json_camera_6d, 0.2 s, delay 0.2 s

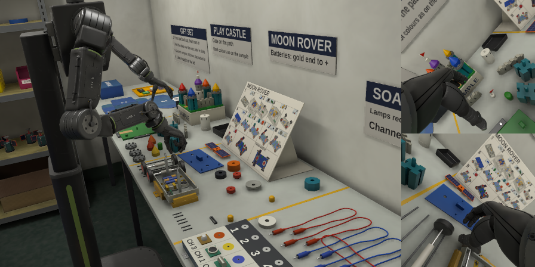R -98 65 1478, 7 94 33, 93 -18 32, 24, tips 12 21 105, 20 57 106, 5 58 105, -8 34 55, -18 33 50. L -198 -179 1936, 9 93 34, -97 16 -17, 81, tips 13 10 103, 18 -89 104, 3 -90 105, -11 -90 102, -24 -88 86. Base. Camera 1451, -9 -93 -35
{"right": {"position": [-0.098, 0.065, 1.478], "rotation": [-0.357, -0.287, 0.889, 0.931, -0.184, 0.315], "gripper": 0.024, "thumb": [0.012, 0.021, 0.105], "index": [0.020, 0.057, 0.106], "middle": [0.005, 0.058, 0.105], "ring": [-0.008, 0.034, 0.055], "little": [-0.018, 0.033, 0.050]}, "left": {"position": [-0.198, -0.179, 1.936], "rotation": [0.208, 0.320, -0.924, -0.974, 0.155, -0.165], "gripper": 0.081, "thumb": [0.013, 0.010, 0.103], "index": [0.018, -0.089, 0.104], "middle": [0.003, -0.090, 0.105], "ring": [-0.011, -0.090, 0.102], "little": [-0.024, -0.088, 0.086]}, "base": [0.000, 0.000, 0.000]}

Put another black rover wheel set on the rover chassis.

{"right": {"position": [-0.109, 0.058, 1.507], "rotation": [-0.373, -0.286, 0.883, 0.923, -0.211, 0.322], "gripper": 0.024, "thumb": [0.012, 0.021, 0.105], "index": [0.020, 0.057, 0.106], "middle": [0.005, 0.057, 0.106], "ring": [-0.008, 0.034, 0.055], "little": [-0.018, 0.033, 0.049]}, "left": {"position": [-0.198, -0.179, 1.936], "rotation": [0.208, 0.320, -0.924, -0.974, 0.155, -0.166], "gripper": 0.081, "thumb": [0.013, 0.010, 0.103], "index": [0.018, -0.089, 0.104], "middle": [0.003, -0.090, 0.105], "ring": [-0.011, -0.090, 0.102], "little": [-0.024, -0.088, 0.086]}, "base": [0.000, 0.000, 0.000]}
